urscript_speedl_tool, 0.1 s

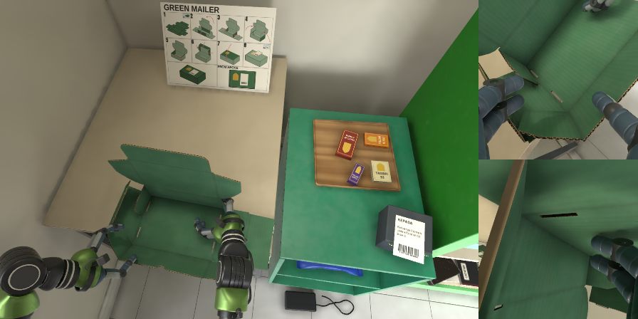R -121 825 287, -56 56 62, -60 25 -76, 76, tips 0 -51 145, 12 42 145, -12 42 146. L -336 758 175, 39 66 64, 43 49 -76, 72, tips 0 45 146, 12 -44 147, -12 -44 147. Base. Camera 859, -3 87 49, 100 4 0

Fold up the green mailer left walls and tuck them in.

speedl(in_tool([0.000, 0.000, 0.000, 0.00, 0.00, 0.00]), a=5) # right
rq_move(105) # right
set_thumb([0.000, 0.000, 0.000]) # right
set_index([0.000, 0.000, 0.000]) # right
set_middle([0.000, 0.000, 0.000]) # right
speedl(in_tool([0.004, 0.000, 0.043, 0.26, 0.09, -0.27]), a=5) # left
rq_move(150) # left
set_thumb([0.000, -0.071, -0.020]) # left
set_index([0.000, 0.052, -0.010]) # left
set_middle([0.000, 0.051, -0.010]) # left
set_base([0.000, 0.000, 0.00])
